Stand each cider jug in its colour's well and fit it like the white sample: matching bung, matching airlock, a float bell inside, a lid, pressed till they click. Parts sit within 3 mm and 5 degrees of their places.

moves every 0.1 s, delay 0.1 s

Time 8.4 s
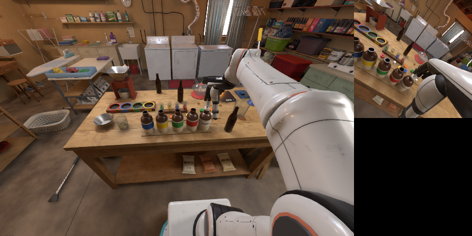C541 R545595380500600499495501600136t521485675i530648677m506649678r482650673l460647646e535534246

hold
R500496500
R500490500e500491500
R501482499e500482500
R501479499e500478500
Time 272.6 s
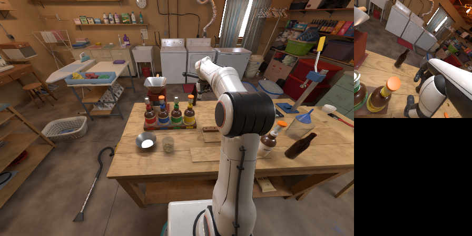C541 R548619439501600501538498592030t522531657i523602658m509562604r486557591l470554581e538543302

R552519493500510500500l501501502
R552519493500510499500l500501502
R551520493500510499500
R552520493500510499500l500501502
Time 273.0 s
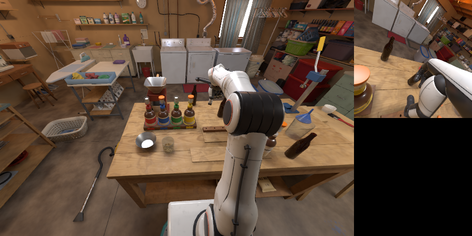C541 R570627436501600501552499586030t522531657i523602658m509562605r486557593l470555583e543544303

R552520493500510499500
R551519493500510499500
R551519493500510500500
R551519493500510499500
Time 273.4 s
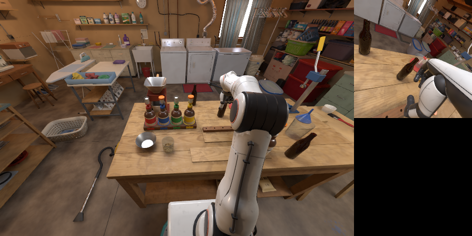C541 R593636434500600500564500577030t522531657i523602658m509562605r486557593l470556585e550547307

R551519493500510499500
R551519493500510499500
R551519493500510499500
R551519494501510499500
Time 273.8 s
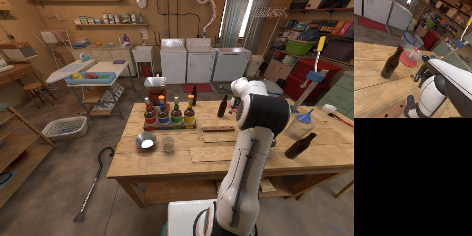C541 R615645431500600500575500567030t522531657i523602658m509562605r486557593l470556585e557552312

R551519494501510499500
R551519493500510499500
R550519493500510499500
R551519493501510499500
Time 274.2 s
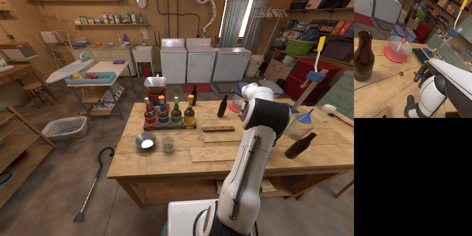C541 R637654428499600499584501555030t522531657i523602658m509562605r486557593l470556585e566560317

R552519494501510499500
R551519494500510499500
R550519494500510499500
R550520493501510498500
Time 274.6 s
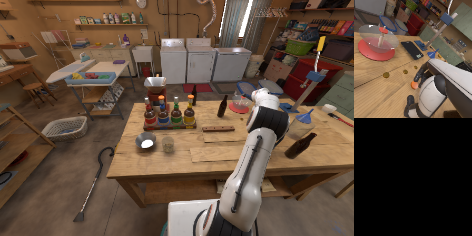C541 R659663426498600499591502542030t522531657i523602658m509562605r486557593l470556585e577573323

R548521493501509498500
R538525495501508499500
R526527497500507499500
R513523499
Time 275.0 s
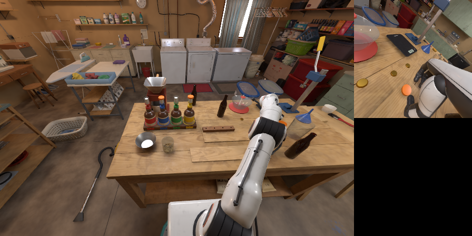C541 R676674424498600500595502530030t522531657i523602658m509562605r486557593l470556585e586590327

R504514501
R499507500
R498503500
R499500500
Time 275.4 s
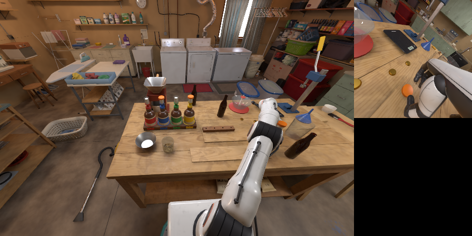C541 R678679424499600500596501530030t522531657i523602658m509562605r486557593l470556585e587592328

hold
hold
hold
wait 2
R497498499
